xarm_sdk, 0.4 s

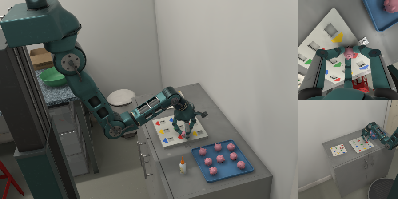R 491 108 36, 0 0 -100, -89 -46 0, 26, tips 0 -19 152, 20 11 152, -19 11 152. Base. Camera 251 -992 943, 7 84 -53, 98 -15 -11
arm.set_servo_cartesian([491.2, 108.5, 35.6, 179.9, 0.1, -62.8])
arm.set_gripper_position(151)
arm.move_thumb(0.0, -19.3, 152.3)
arm.move_index(19.5, 11.3, 152.4)
arm.move_middle(-19.5, 11.2, 152.2)
base.move(0.0, 0.0, 0.0)

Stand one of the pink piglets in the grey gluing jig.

arm.set_servo_cartesian([491.3, 108.5, 35.5, 179.9, 0.1, -62.8])
arm.set_gripper_position(186)
arm.move_thumb(0.0, -22.4, 152.5)
arm.move_index(22.5, 12.8, 152.6)
arm.move_middle(-22.5, 12.8, 152.5)
